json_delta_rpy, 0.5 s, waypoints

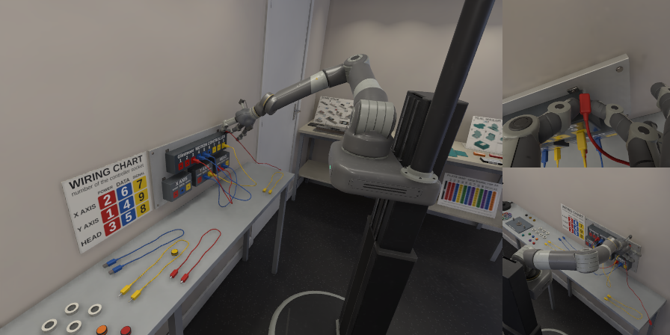R 664 -358 1130, 80 -12 -59, -41 -83 -37, 10, tips 0 -19 175, 30 94 176, 0 14 178, -30 95 176. Base. Camera 250 907 1523, 19 -89 -41, -97 -23 6

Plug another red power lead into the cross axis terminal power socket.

{"arm": {"position": {"x": 2.1, "y": 1.0, "z": -1.6}, "rotation": {"roll": -5.5, "pitch": -12.8, "yaw": -5.0}, "grip": 0.00, "thumb": {"thumb_x": 0.0, "thumb_y": 5.4, "thumb_z": -2.0}, "index": {"index_x": 0.0, "index_y": 0.1, "index_z": -0.1}, "middle": {"middle_x": 0.0, "middle_y": -7.8, "middle_z": -2.7}, "ring": {"ring_x": 0.0, "ring_y": -0.6, "ring_z": -0.6}}, "base": {"forward": 0.2, "left": 0.0, "turn_left": 0.0}}
